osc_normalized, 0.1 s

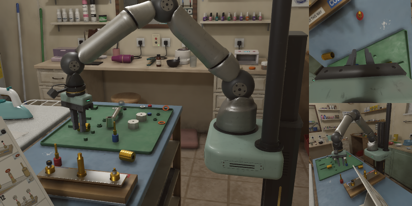R 568 225 105, 0 0 -100, 93 -37 0, 25. Base. Camera 48 1176 538, 24 -92 -32, -97 -24 -3

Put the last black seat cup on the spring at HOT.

[0.000, -0.143, -0.010, 0.000, 0.000, 0.000, 0.48, 0.000, 0.000, 0.000]
